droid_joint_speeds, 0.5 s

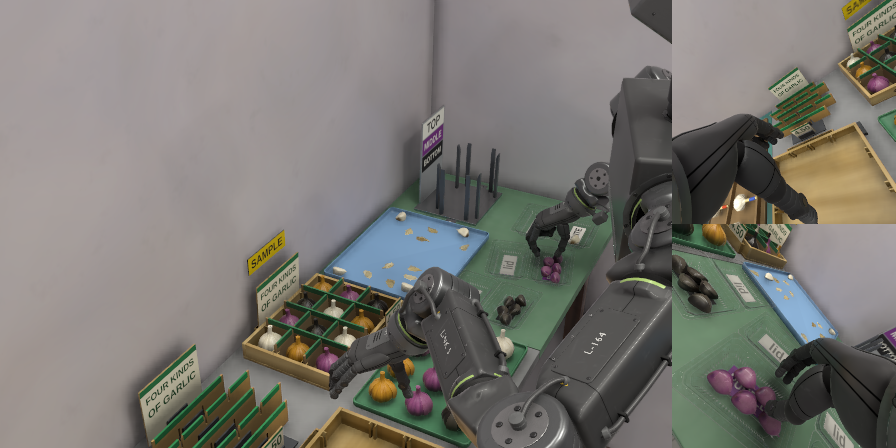R joints -54 20 42 109 69 -44 -40, 186 -481 36, 0 -1 -100, 100 -3 0, 28, tips 12 19 105, 20 60 105, 6 60 105, -8 33 55, -18 33 50. L joints 56 60 -78 133 30 -78 76, 436 181 198, 0 0 -100, -100 0 0, 81, tips 13 10 103, 18 -89 104, 3 -90 105, -11 -90 102, -24 -88 86. Torso joints 830. Base. Camera 264 1099 1033, 20 -83 -52, -98 -22 -3

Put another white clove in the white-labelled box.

[0.47, 0.59, -0.18, -0.60, 0.44, -0.21, -0.58, 0.56, 0.000, 0.000, 0.000, 0.000, 0.000, 0.000, 0.000, 0.000, 0.000, 0.000, 0.000, 0.000, 0.000, 0.000, 0.000, 0.00, 0.00, 0.00, 0.00, 0.00, 0.00, 0.00, 0.00, 0.000, 0.000, 0.000, 0.000, 0.000, 0.000, 0.000, 0.000, 0.000, 0.000, 0.000, 0.000, 0.000, 0.000, 0.000, 0.000, 0.000, 0.000, 0.000]
